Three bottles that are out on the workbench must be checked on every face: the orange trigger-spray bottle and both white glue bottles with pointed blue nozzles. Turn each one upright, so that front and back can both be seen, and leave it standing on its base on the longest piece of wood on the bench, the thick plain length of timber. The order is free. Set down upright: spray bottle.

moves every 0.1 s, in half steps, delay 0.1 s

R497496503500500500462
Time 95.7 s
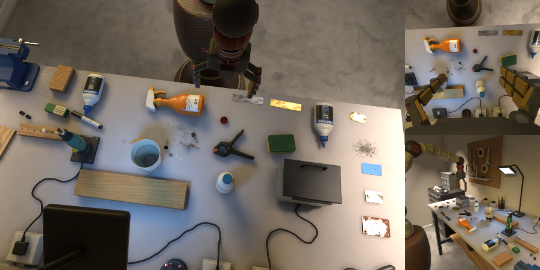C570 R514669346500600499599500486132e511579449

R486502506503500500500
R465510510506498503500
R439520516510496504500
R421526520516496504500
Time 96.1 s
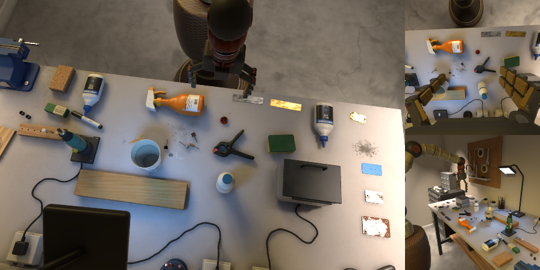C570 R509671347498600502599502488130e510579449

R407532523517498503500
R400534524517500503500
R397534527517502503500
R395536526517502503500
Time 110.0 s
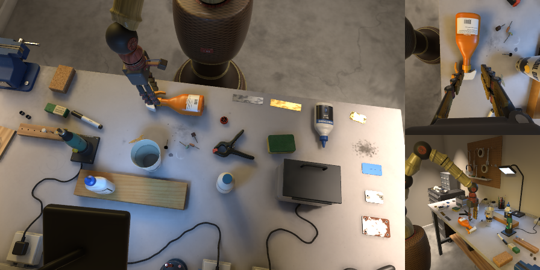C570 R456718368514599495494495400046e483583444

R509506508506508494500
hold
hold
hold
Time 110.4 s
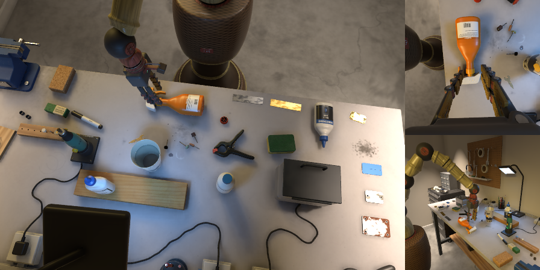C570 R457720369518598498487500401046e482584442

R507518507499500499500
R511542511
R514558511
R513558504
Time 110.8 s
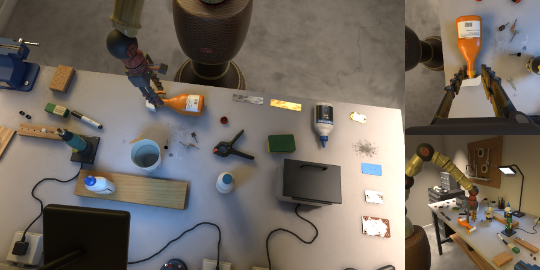C570 R458724371519598498487500401046e481586441

R513554504
R510544501
R508532503
R507522501
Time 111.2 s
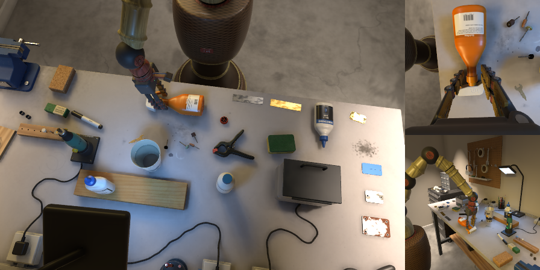C570 R461736371519598498487500401046e479590435

R504510501
hold
hold
R500496503500500500472
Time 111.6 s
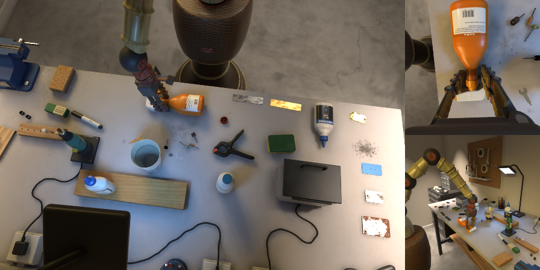C570 R461740371519598497487500401046e479592433

hold
hold
hold
R501496501
hold
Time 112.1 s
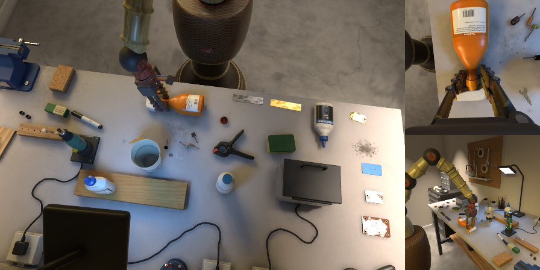C570 R461740371519598497487500401040e479592433

hold
hold
hold
hold
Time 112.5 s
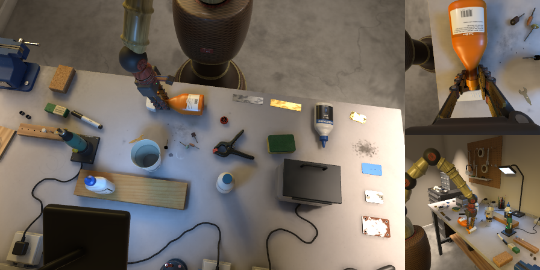C570 R461740371519598497487500401030e479592433

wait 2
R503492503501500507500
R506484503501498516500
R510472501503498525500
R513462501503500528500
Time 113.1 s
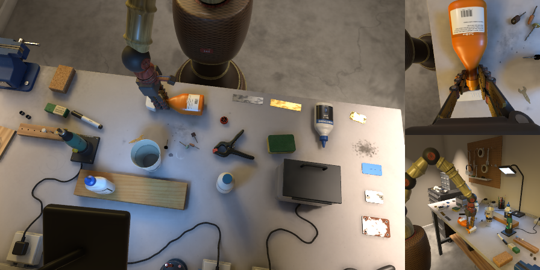C570 R462739371513599498487500401030e481591434

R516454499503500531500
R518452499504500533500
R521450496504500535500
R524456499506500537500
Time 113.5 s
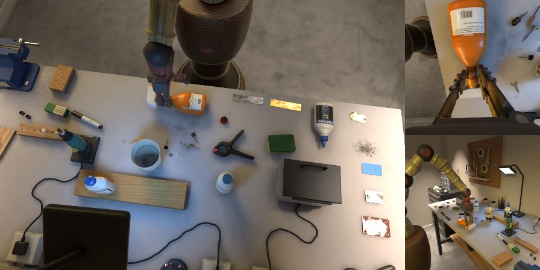C570 R465731371491600501487500401032e492585438

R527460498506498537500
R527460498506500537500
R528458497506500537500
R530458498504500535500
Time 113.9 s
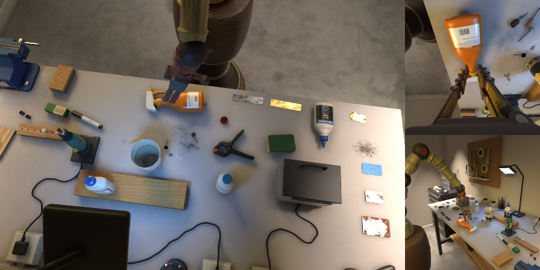C570 R470722370465593504488500401023e503583439

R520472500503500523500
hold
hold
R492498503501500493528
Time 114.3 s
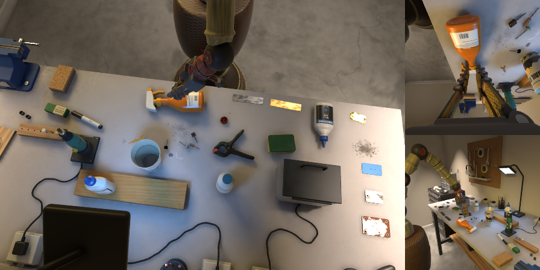C570 R475717369449586506487500401018e510583439

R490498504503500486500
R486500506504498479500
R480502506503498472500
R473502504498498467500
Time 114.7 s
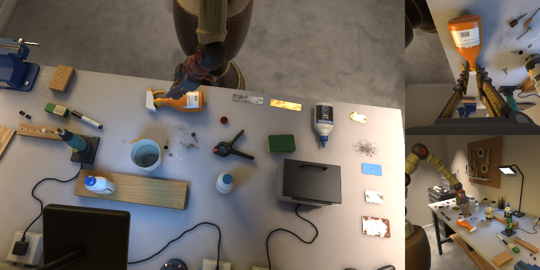C570 R473717370457590508488503401020e507582440

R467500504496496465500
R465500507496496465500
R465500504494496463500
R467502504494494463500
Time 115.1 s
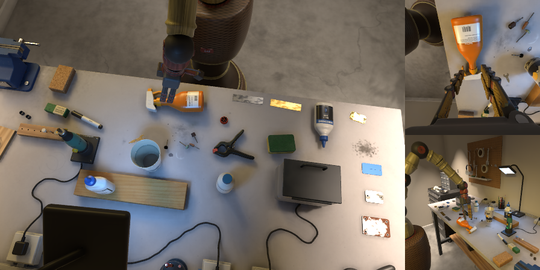C570 R467718370480598506492504400046e498581443

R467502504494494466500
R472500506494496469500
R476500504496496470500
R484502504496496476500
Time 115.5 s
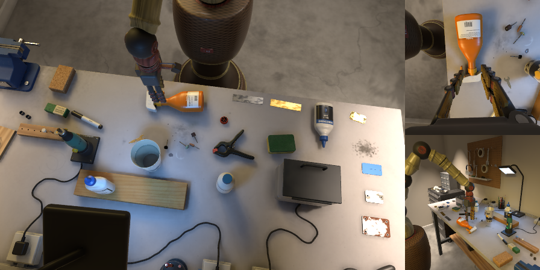C570 R460719371505600501496502400046e488582443

R492504503496498482500
R497500503499498490500
R501500504
hold
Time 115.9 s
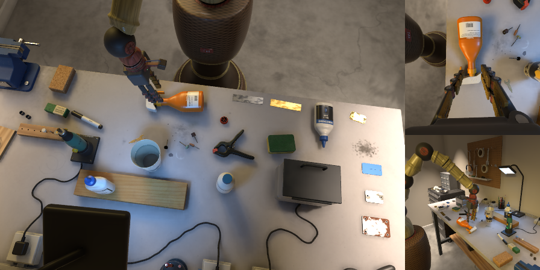C570 R457720371519598499498500400046e482585442

hold
R507518501
R510542501499502501500
R513558504
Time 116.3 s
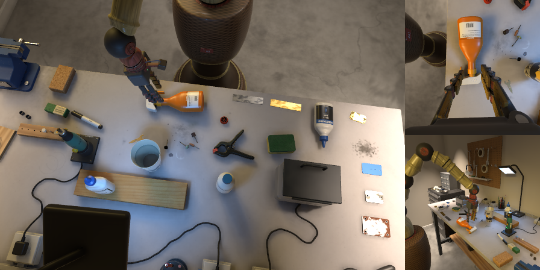C570 R458721371519598500499500400046e482585441

R513556501
R513550504
R510540504
R507530504
